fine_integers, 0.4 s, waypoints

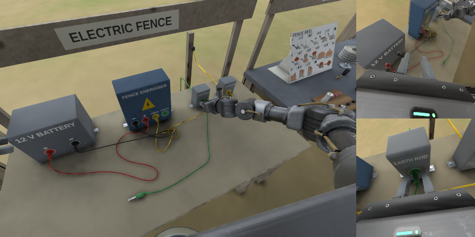R 706 -315 57, 80 15 -58, 18 -98 0, 30. L 458 374 299, 50 -64 -58, -79 -61 -1, 30. Base. Camera 125 -19 681, 62 -16 -77, -25 -97 0
70597,-31467,5737,-27035,-2509,-14027,3042,45789,37363,29938,22259,-10956,11599,3044,0,0,0

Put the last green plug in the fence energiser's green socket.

66193,-30320,9497,-26555,-3732,-13763,3042,45802,37307,29866,22319,-10874,11647,3044,-16,0,-7
